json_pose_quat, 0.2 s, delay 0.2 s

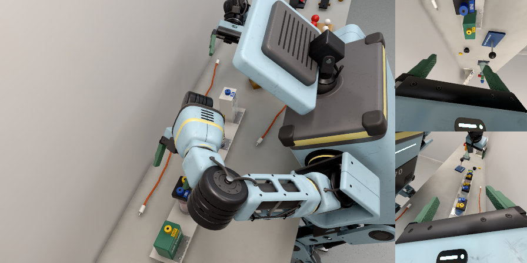R 434 -192 352, -8 93 -36, 89 23 40, 110. L 478 279 302, 27 59 -76, -91 42 0, 110. Base. Camera 150 726 1103, 29 -58 -76, -94 -31 -12
{"right": {"position": [0.434, -0.192, 0.352], "rotation": [0.321, -0.410, -0.715, -0.466], "gripper": 0.110}, "left": {"position": [0.478, 0.279, 0.302], "rotation": [0.289, -0.505, 0.791, 0.187], "gripper": 0.110}, "base": [0.000, 0.000, 0.000]}

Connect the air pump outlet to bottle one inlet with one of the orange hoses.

{"right": {"position": [0.457, -0.193, 0.349], "rotation": [0.309, -0.424, -0.721, -0.452], "gripper": 0.100}, "left": {"position": [0.498, 0.279, 0.305], "rotation": [0.289, -0.509, 0.789, 0.188], "gripper": 0.100}}
